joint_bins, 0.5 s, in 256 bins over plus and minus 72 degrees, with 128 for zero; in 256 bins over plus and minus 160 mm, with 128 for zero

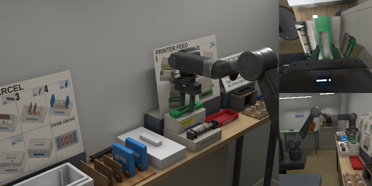R joints 9 47 45 0 88 -93, 679 -169 137, 0 0 -100, 99 -12 0, 39. Torso joints 372. Camera -147 1123 780, 60 -71 -35, -77 -64 -1

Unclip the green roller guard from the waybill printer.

128 128 128 128 128 128 120 128
